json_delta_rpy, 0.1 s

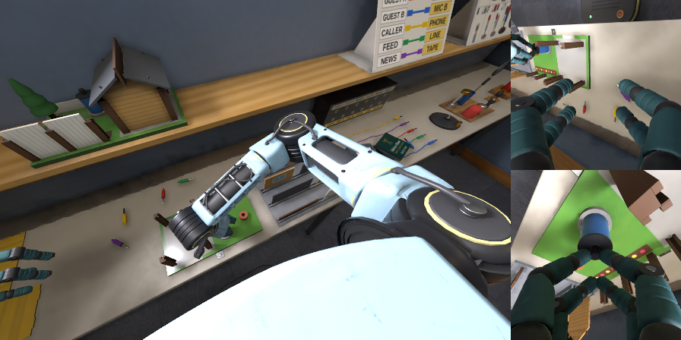R 335 -21 850, 27 -28 -92, 74 67 2, 8, tips 18 -13 131, 19 11 131, -19 7 130, -19 -5 130. L 345 365 1002, 0 -50 -87, 0 87 -50, 49, tips 19 33 131, 19 -33 131, -19 -33 131, -19 33 131. Base. Head -26 54. Camera 118 -30 1411, 52 -26 -81, -44 -90 0

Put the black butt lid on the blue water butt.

{"right": {"grip": 0.04, "thumb": {"thumb_x": 1.0, "thumb_y": -2.0, "thumb_z": 1.0}, "index": {"index_x": 1.0, "index_y": 3.0, "index_z": 1.0}, "middle": {"middle_x": 0.0, "middle_y": 4.0, "middle_z": 1.0}, "ring": {"ring_x": 0.0, "ring_y": -2.0, "ring_z": 1.0}}, "left": {"grip": 0.45}}
